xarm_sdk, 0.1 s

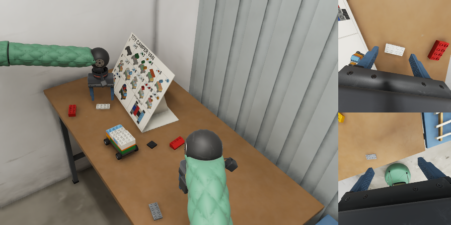R 732 -105 255, 0 0 -100, 0 -100 0, 110. L 718 658 73, -1 -1 -100, -93 36 0, 78. Base. Camera 408 -499 993, 38 66 -65, 89 -46 5
right.set_servo_cartesian([731.9, -104.6, 255.5, 179.9, 0.1, 0.0])
right.set_gripper_position(850)
left.set_servo_cartesian([718.2, 657.9, 72.7, 179.8, -0.5, -111.3])
left.set_gripper_position(601)
base.move(0.0, 0.0, 0.0)

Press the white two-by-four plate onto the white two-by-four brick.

right.set_servo_cartesian([732.0, -104.9, 255.2, 179.9, 0.1, 0.0])
left.set_servo_cartesian([718.1, 673.5, 52.4, 179.9, -0.1, -112.8])
